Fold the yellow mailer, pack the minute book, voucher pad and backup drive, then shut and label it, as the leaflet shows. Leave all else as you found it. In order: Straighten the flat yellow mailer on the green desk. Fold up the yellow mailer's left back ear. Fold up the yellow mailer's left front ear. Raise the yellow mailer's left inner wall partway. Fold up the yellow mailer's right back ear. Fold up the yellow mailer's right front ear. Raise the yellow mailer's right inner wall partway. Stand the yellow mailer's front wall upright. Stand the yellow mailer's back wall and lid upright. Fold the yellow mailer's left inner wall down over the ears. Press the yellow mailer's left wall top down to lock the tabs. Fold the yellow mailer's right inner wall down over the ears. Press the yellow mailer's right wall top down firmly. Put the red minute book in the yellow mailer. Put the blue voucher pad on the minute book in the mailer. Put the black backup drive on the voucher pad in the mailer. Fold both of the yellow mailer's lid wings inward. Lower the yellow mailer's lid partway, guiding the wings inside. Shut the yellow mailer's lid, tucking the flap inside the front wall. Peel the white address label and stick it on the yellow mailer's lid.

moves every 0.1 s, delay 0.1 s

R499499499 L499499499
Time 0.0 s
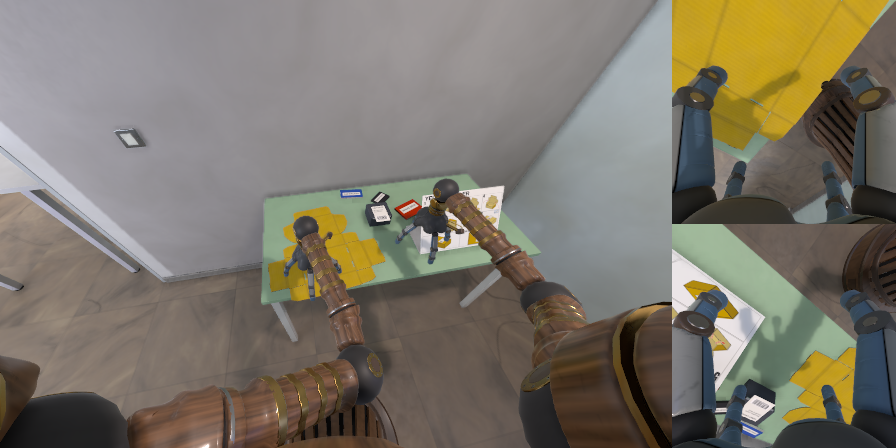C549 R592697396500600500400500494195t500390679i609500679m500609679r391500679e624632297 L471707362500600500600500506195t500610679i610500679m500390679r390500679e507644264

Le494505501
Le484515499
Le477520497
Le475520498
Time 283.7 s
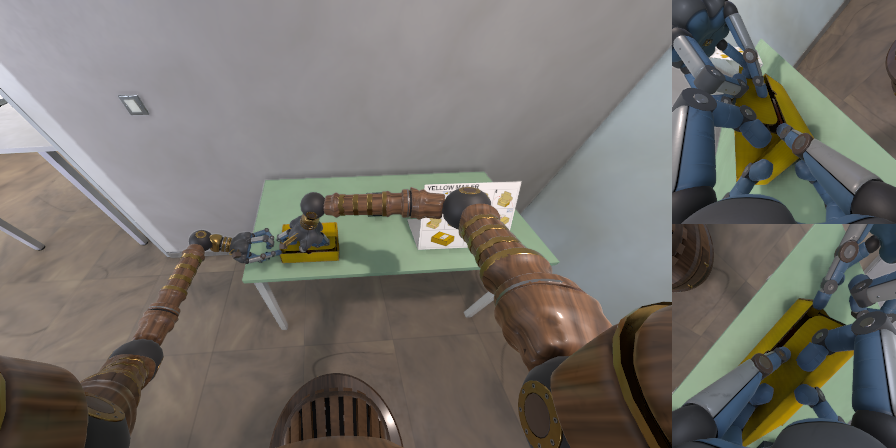C549 R462686379475596514497485599013t500500679i534500632m500533631r466500632e579598345 L435692377594535505502509400013t500499679i534500632m500466632r466500632e376653270

R501511495499500498500e493501501
R501508496498500498500m500501503 Lt500507502
R502506497498500498500 Lt500505502
Lt500508504
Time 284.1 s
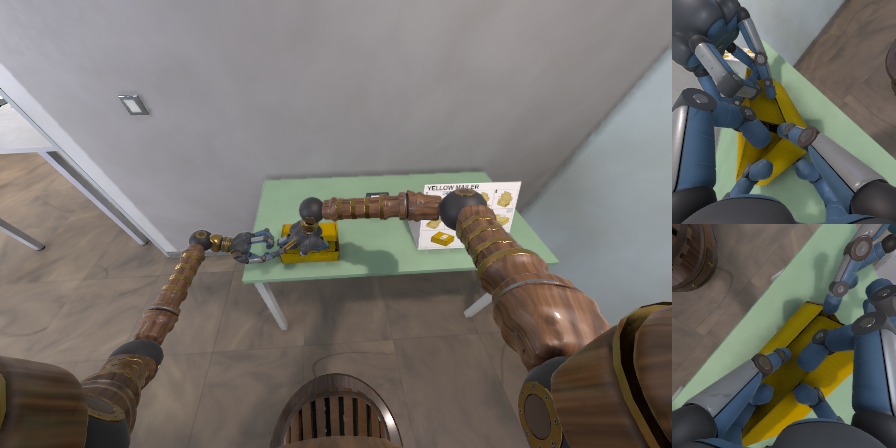C549 R462690377477597512496487599012t500501678i534500632m499534632r466500632e577600345 L435693377593535505502509400014t500500677i534500632m500466632r466500632e376653270

R501502499499500499500t500502499m500502503 Lt500509504
Rt500501499 Lt500509505
Rm500502502 Lt500509505
Rt500500499 Lt500509505
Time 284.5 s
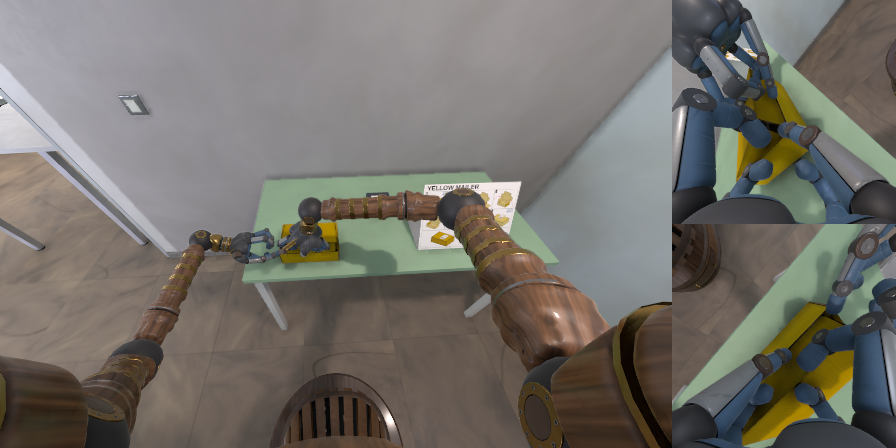C549 R462691376479597511496488599013t500502677i534500632m500534633r466500632e576600345 L435692377594535505502509400016t500501678i534500632m500466632r466500632e376653270

R501502497498500498500t500501500 Lt500508504
R501505495496500496500 Lt500507504
R500508493495499495500t500499501m500500501 L501500498t500507504
R501510493496499493500 L499497498
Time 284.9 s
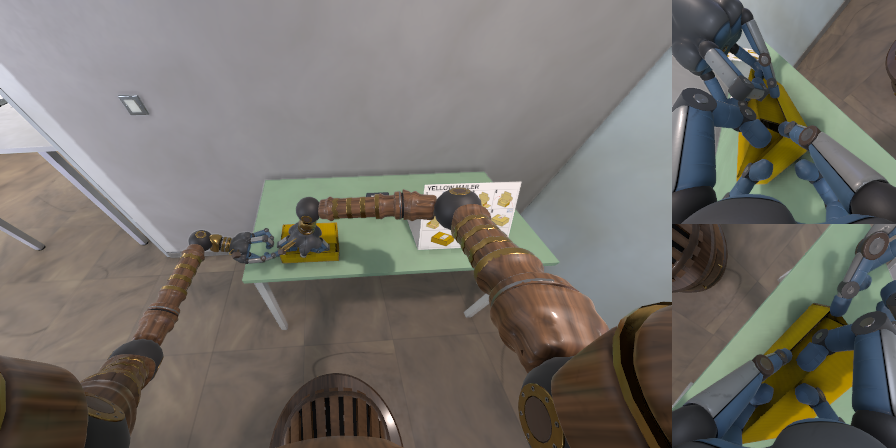C549 R462692375482598508496492600012t500504676i534500632m499536633r466500632e574600346 L435692377593535505502509400017t500502679i534500632m500466632r466500632e376653270

R501514493498500493500t500495503 L496494498t500503502
R502517494499501493500t500492505m501499500 L493491499t500497499
R501515495500500493500t500496502 L491490499t500493497
R501512496500500494500t500499500 L490491498
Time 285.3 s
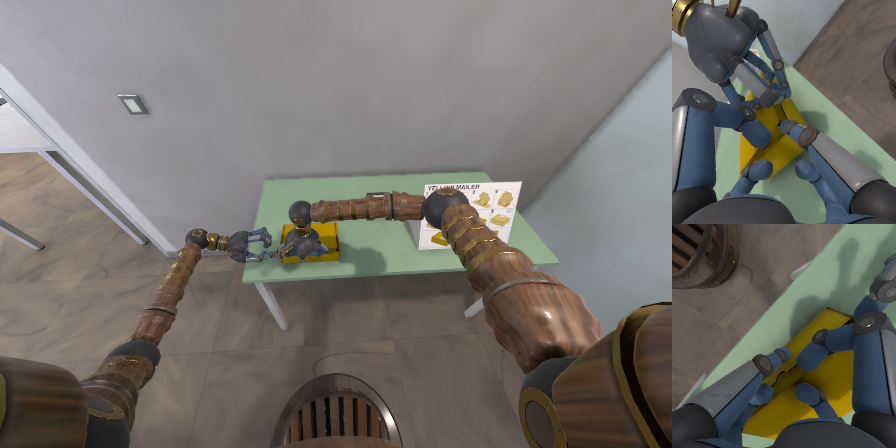C549 R463698373493600505495495600016t500500679i534500632m500535634r466500632e567600346 L433690377593536505502509400019t500505681i534500632m500466632r466500632e376652269

R500510496500500495500m500498499e484500501 L491493498
R501509497500500496500e486500501 L493495499t500499499
Rm500498499
Rm500499499 L500499499
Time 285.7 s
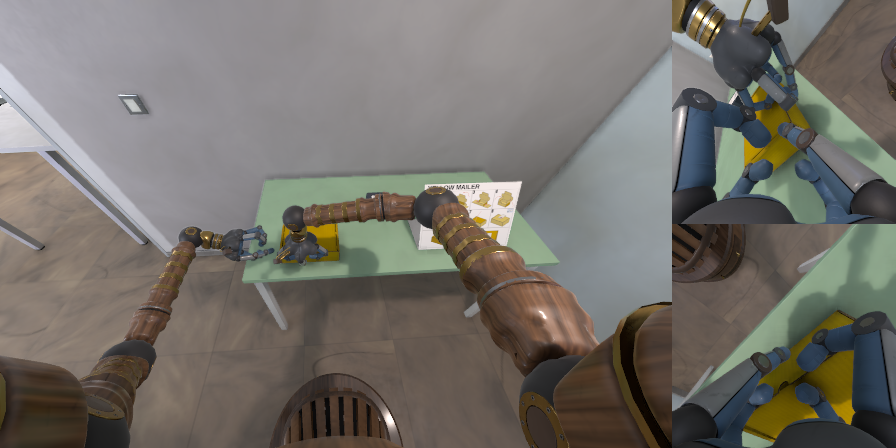C549 R463702372499600505495495600015t500500679i534500632m500534632r466500632e561600347 L429687376593536505502509400015t500500679i534500632m500466632r466500632e374651269

hold
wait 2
Rm499499500
R502499498 L500498499
R503495497 L497496499
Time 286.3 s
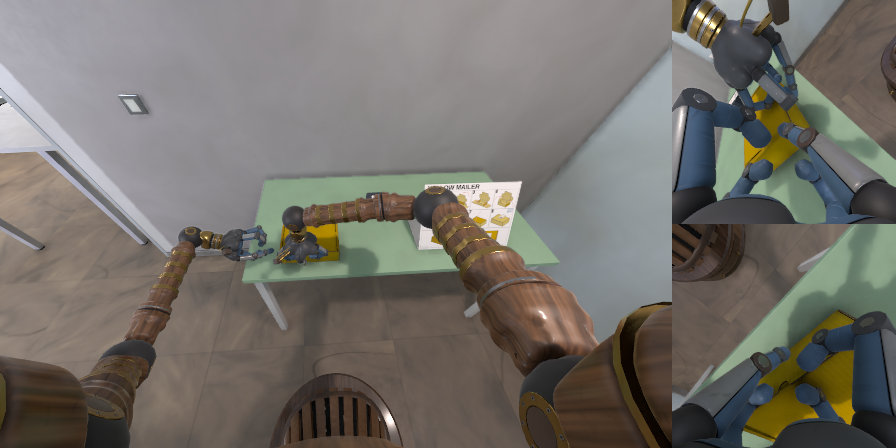C549 R463702372500600506495494600015t500500679i534500632m500534632r466500632e561600347 L429687376593536505502509400015t500500678i534500632m500466632r466500632e374651269

R506488498 L493493498
R508480499 L490491498
R515475502500497501500m500501500 L487489499e491490505
R523474507500492503500 L483488500
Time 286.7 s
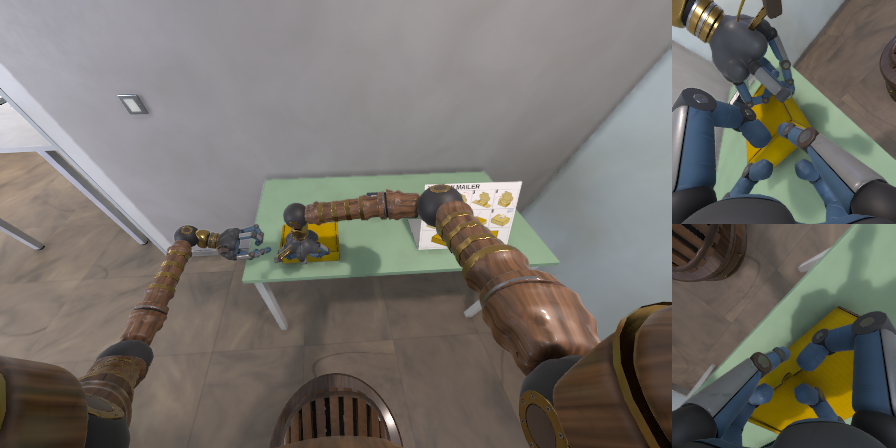C549 R465697371499600505495495600014t500500679i534500632m500534632r466500632e564598347 L426685376593536505502509400015t500500678i534500632m500466632r466500632e372650269

R532474514500489505500e539484499 L480487501
R539475519500486505500e544484496 L479487501
R542474522500485506500e545486493 L478487502
R542475522500485506500e545487490 L477487503
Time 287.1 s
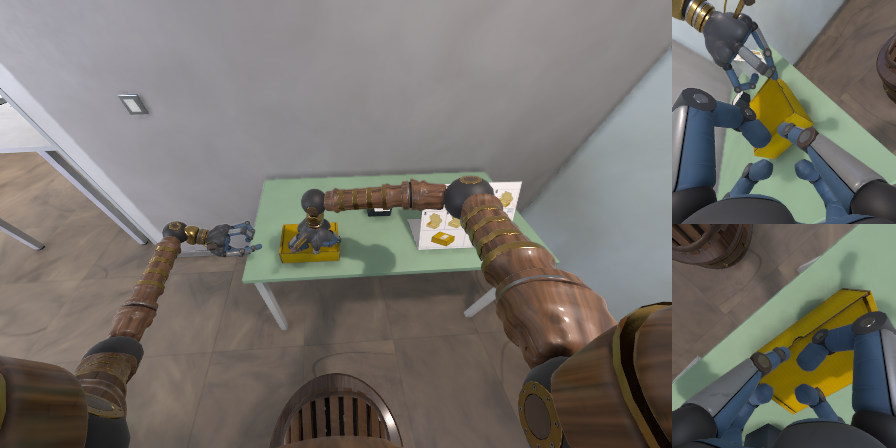C549 R478686377493600505479493598015t500500679i534500632m500534632r466500632e581591346 L417680377593536505502509400015t500500678i534500632m500466632r466500632e368646270

R541474522500484506500e542489488 L478487502
R541474522500484506500e538491487 L478486502
R541475522500485506500e534491487 L478487502
R541476521500485506500 L478487502
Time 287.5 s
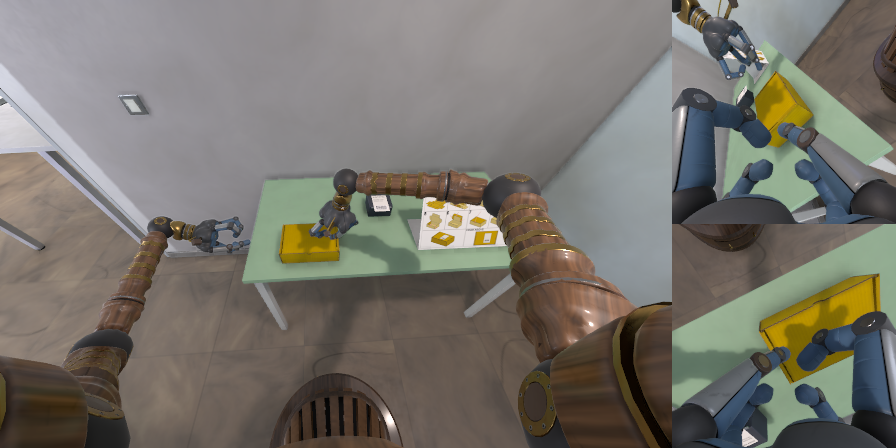C549 R495675387482598503457490590015t500500679i534500632m500535632r466500632e600585341 L406675378593536505502509400015t500500678i534500632m500466632r466500632e363641272

R535479518500487505500 L482489501
R525485512500491504500 L487492500
R514491507500495502500 L493495500
R506496502
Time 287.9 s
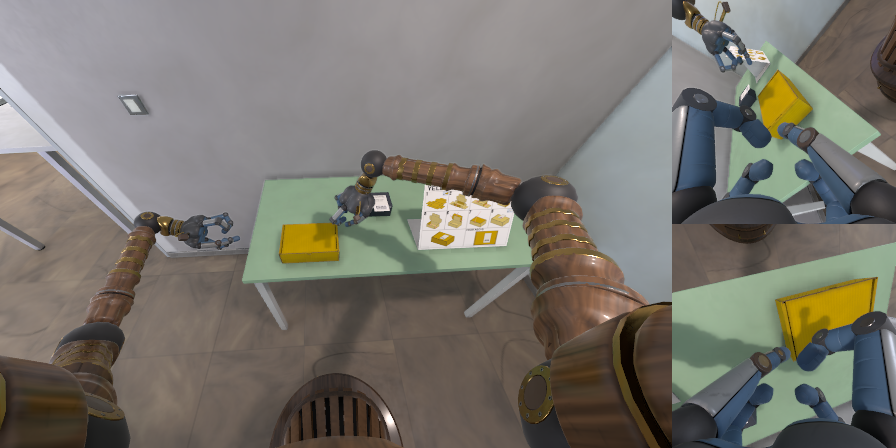C549 R509666395474597499442485580015t500500679i534500632m500535632r466500632e612583335 L398671379593536505502509400015t500500678i534500632m500466632r466500632e360637275

L500499499
hold
hold
hold
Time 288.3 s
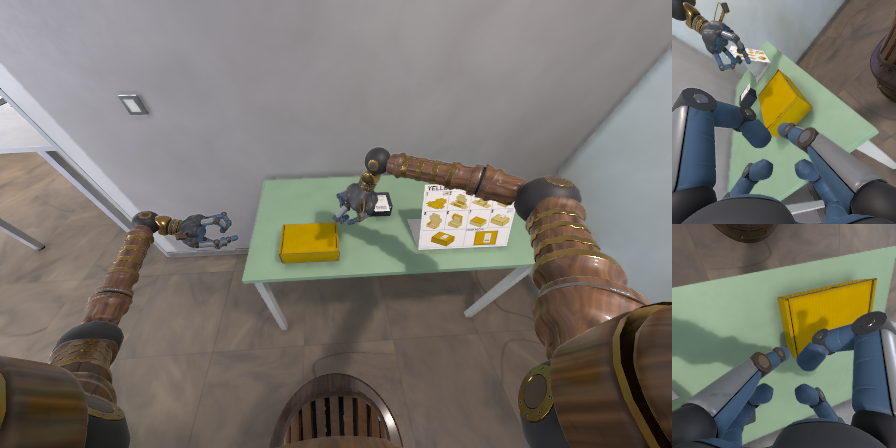C549 R510665395474597498441485579015t500500679i534500632m500535632r466500632e613583335 L397670380593536505502509400015t500500678i534500632m500466632r466500632e360636275

hold
R502500499 L502498499
hold
L502499498
hold
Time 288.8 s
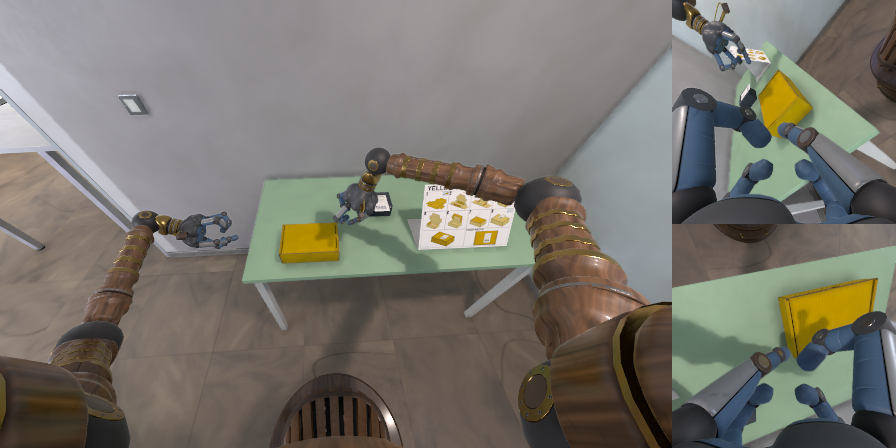C549 R511665395474597498441485579015t500500679i534500632m500535632r466500632e613583335 L397670380593536505502509400015t500500678i534500632m500466632r466500632e360636275

L501499499
Rt500490504i494500502m500494502r506500502
Rt500487505
Rt500487504i494500502m500494502r499500505
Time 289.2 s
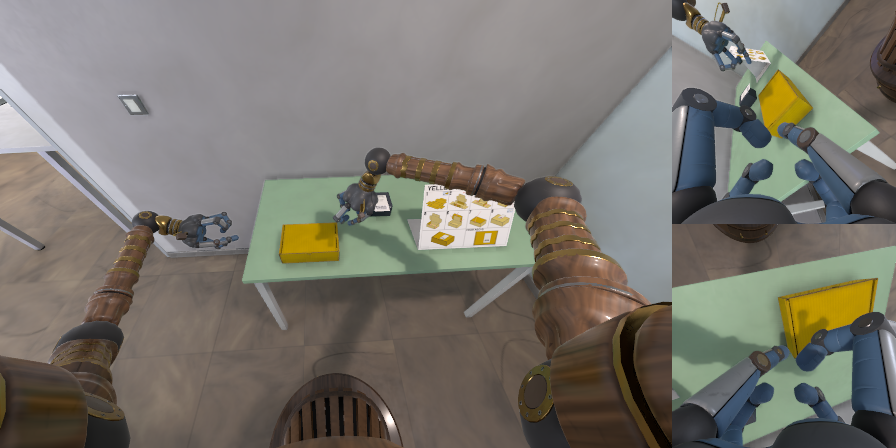C549 R511665395474597498441485579018t500494681i532500634m500532633r468500634e613583335 L397670379593536505502509400015t500500678i534500632m500466632r466500632e360636275

Rt500487504i494500502m500494502r491500507
Rt500487503i494500502m500494502r491500507
Rt500487503i493500502m500493502r491500507
Rt500486502i493500501m500493501r494500506
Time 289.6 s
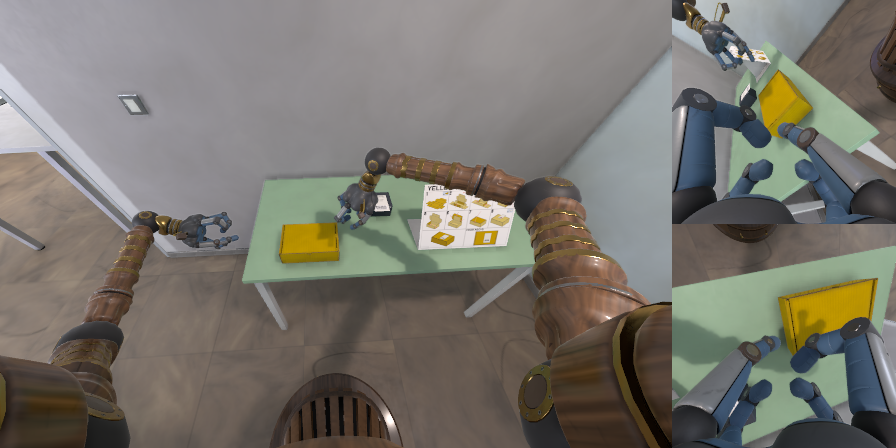C549 R511665395474597498441485579028t500477686i524500636m500525636r462500641e613583335 L397670379593536505502509400015t500500678i534500632m500466632r466500632e360636275

Rt500487501i493500501m500494502r495500505
Rt500493500i493500501m500497503r496500505
Rt500500499i493500501m500499504r497500505
Rt500505498i493500501m500501505r497500504
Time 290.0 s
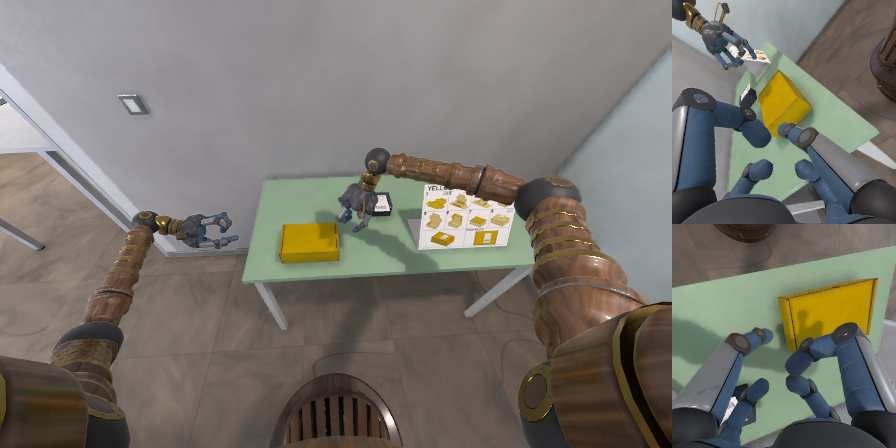C549 R511665395474597498441485579035t500464687i516500638m500519639r456500648e613583335 L397670379593536505502509400015t500500678i534500632m500466632r466500632e360636275

Rt500505497i493500500m500501505r497500504
Rt500505497i493500500m500501505r497500504
R501500499501500500500t500505497i493500500m500501505r497500504
R504501500503501500500t500506497i493500500m500501505r497500504
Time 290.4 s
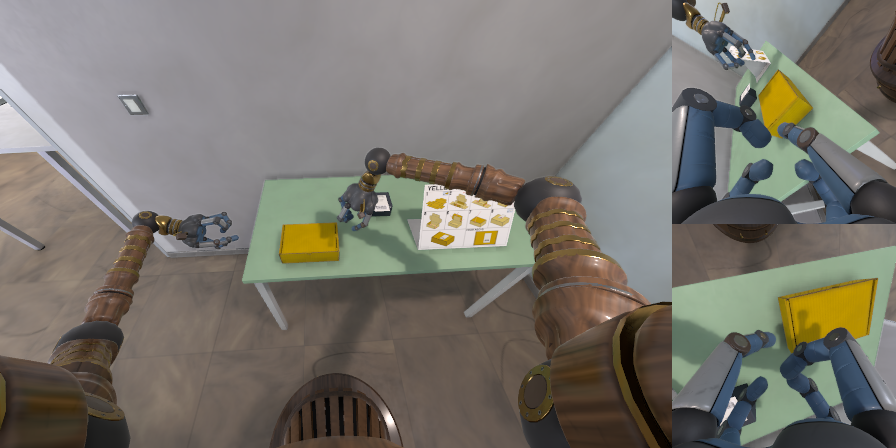C549 R511665395474597499441485579030t500470684i508500639m500520645r452500653e613583335 L397670379593536505502509400015t500500678i534500632m500466632r466500632e360636275

R507503502505502501500t500506496i493500500m500502505r497500504
R512506505508504502500t500505496i493500500m500502505r497499504e513503491
R517509507511507503500t500505496i493500499m500502505r497499504e519506486
R519511508513508503500i493500496m500502505r496500504e522511482
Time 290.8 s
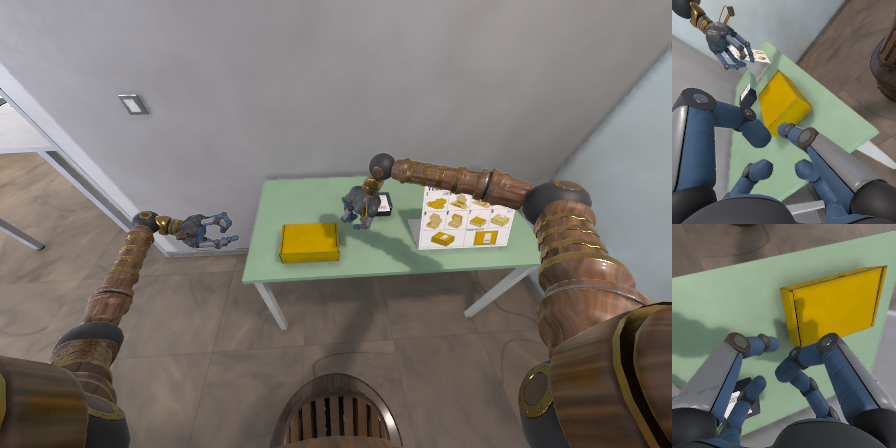C549 R514668398473596509445477580024t500478679i499500640m500522652r448500659e617584332 L397670379593536505502509400015t500500678i534500632m500466632r466500632e360636275

R520513509515508503500i493500495m500502505r496500504e522514480
R520512510515509503500i493500494m500503505r496500504
R520512510515509503500i493500494m500503505r496500504
R520512510515509504500i493500493m500503505r496500503
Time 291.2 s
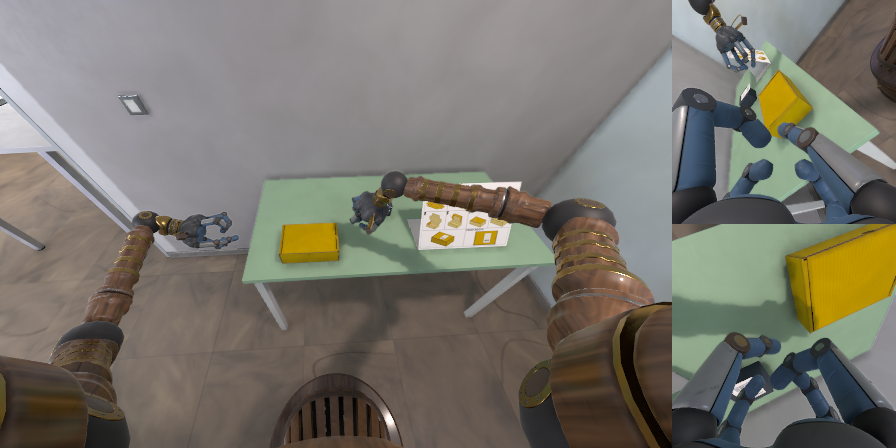C549 R522673403472590532457458580025t500480677i491500634m500525658r443500664e626589324 L397670380593536505502509400015t500500678i534500632m500466632r466500632e360636275

R521513510516509504500i493500493m500503505r496500503
R521513510516509503500i494500493m500503504r496500503
R519513509515509503500i494500492m500504504r496500503e507538472
R519513510515509503500i494500492m500504504r495500503e503542470
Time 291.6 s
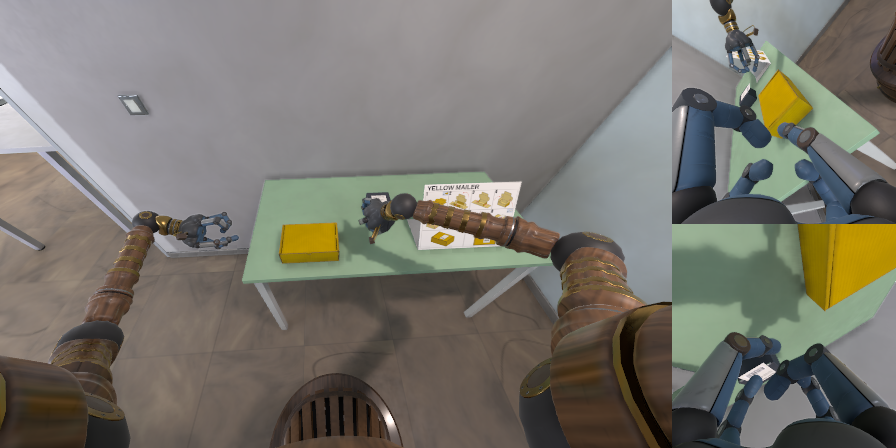C549 R531679409473579555469439573029t500480677i483500626m500529664r438500668e633603312 L397670380593536505502509400015t500500678i534500632m500466632r466500632e360636275

R520514510516509503500i494500492m500504504r495500503e499547466
R520514510516509503500i494500492m500503504r495500503
R520514511516510503500i496500494m501503504r495500503
R520514511516510503500m501503504r495500502
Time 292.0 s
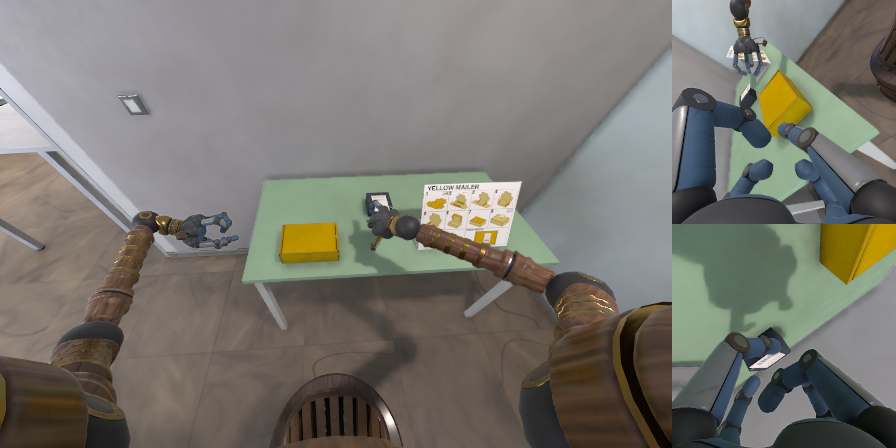C549 R539684415478563574481422560034t500480677i476500616m500534670r432500672e634621297 L397670380593536505502509400015t500500678i534500632m500466632r466500632e360636275

R520514511516509503500m500504504r495500502
R520514510515509503500m500504504r495500502
R519515510515510503500m500505504r495500502e464550462
R518514510515509502500m500505503r495500502
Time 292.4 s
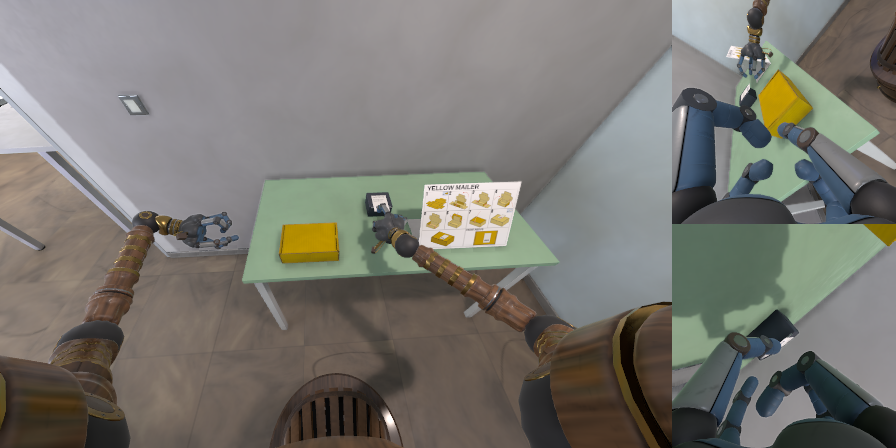C549 R548689420486544589492410543039t500480677i474500614m500539675r425500675e625643280 L397670380593536505502509400015t500500678i534500632m500466632r466500632e360636276

R517513509514508502500m500505503r495500502
R513510506510507502500t500499501r495500502
R508507503507505501500t500497502r495500501
R506504501r494500501
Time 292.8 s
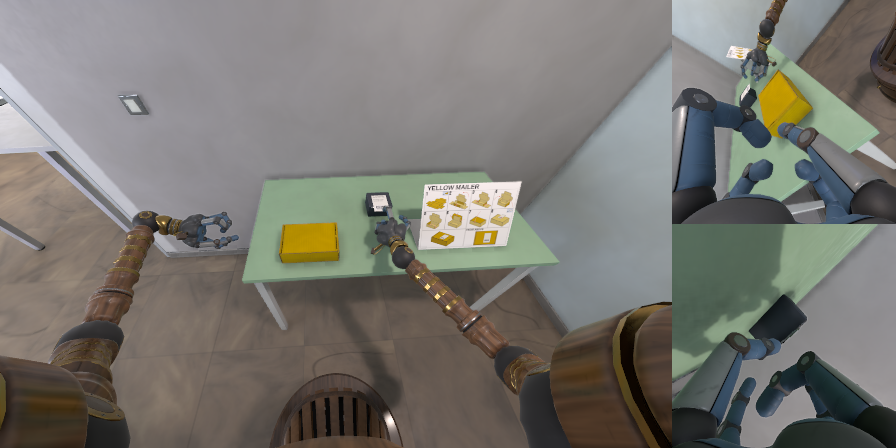C549 R554693425495528596498404528045t500480678i474500614m500544678r418500677e609660267 L397670380593536505502509400015t500500678i534500632m500466632r466500632e360636276

R503502500r494500501
Rr495500501
Rr495500501
Rm500493501r495500501
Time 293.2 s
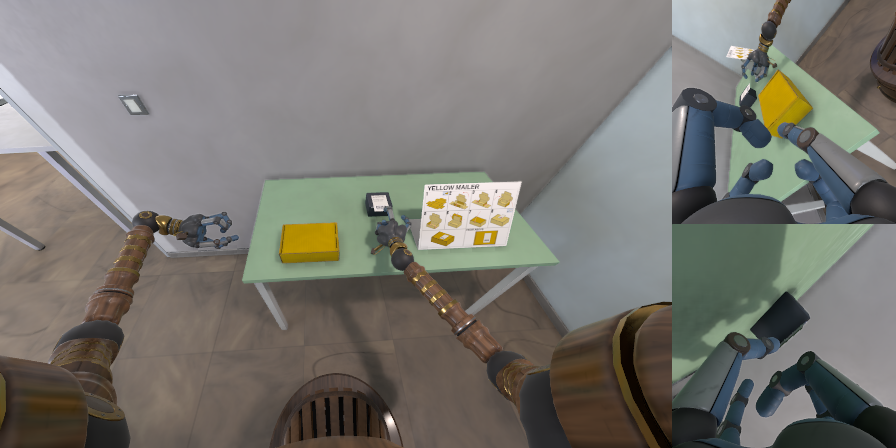C549 R555694425496526596499403526047t500478679i474500614m500544678r412500678e605662264 L397670380593536505502509400015t500500678i534500632m500466632r466500632e360636276

Rr495500501
Rm500493501r496500500
Rm500493501
Rm500493501
